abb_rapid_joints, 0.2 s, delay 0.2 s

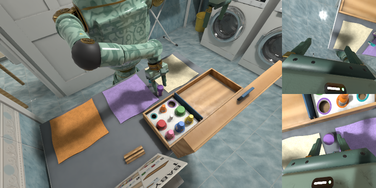R joints 106 8 -114 110 -136 84 -96, 435 7 867, 32 0 -95, 0 -100 0, 52. L joints 5 133 1 118 151 -80 45, 387 386 1072, 0 0 -100, 0 -100 0, 110. Torso joints 283. Base. Camera 771 -288 1422, -52 27 -81, 56 83 -8
T_ROB_R: MoveAbsJ [105.6,7.5,-114.1,109.7,-135.7,84.3,-95.8], vmax, fine, tool0;
T_ROB_R: g_MoveTo 51.8;
T_ROB_L: MoveAbsJ [5.3,133.2,0.9,118.2,150.9,-80.2,45.4], vmax, fine, tool0;
T_ROB_L: g_MoveTo 110.0;
Set_torso [283.5];
Set_base [0.0,0.0,0.0];

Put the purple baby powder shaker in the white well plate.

T_ROB_R: MoveAbsJ [102.9,7.2,-115.9,108.0,-138.0,82.2,-94.6], vmax, fine, tool0;
T_ROB_R: g_MoveTo 51.9;
Set_base [0.0,0.1,0.0];
